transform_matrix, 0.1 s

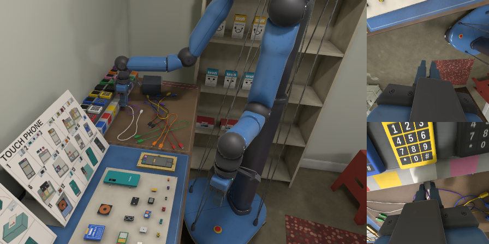R 544 -297 47, 0 0 -100, -39 -92 0, 15. L 324 468 112, 0 0 -100, -72 -70 0, 13. Base. Camera 649 984 792, -27 -79 -55, -96 28 8
right matrix: 0.923 -0.386 -0.001 0.544 -0.386 -0.923 0.000 -0.297 -0.001 0.001 -1.000 0.047; gripper: 0.015
left matrix: 0.697 -0.717 -0.001 0.324 -0.717 -0.697 -0.002 0.468 0.001 0.002 -1.000 0.112; gripper: 0.013
base: 0.000 0.000 0.000

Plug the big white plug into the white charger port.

right matrix: 0.923 -0.386 0.008 0.553 -0.385 -0.923 -0.006 -0.300 0.010 0.002 -1.000 0.047; gripper: 0.000
left matrix: 0.697 -0.717 -0.001 0.324 -0.717 -0.697 -0.002 0.468 0.000 0.002 -1.000 0.112
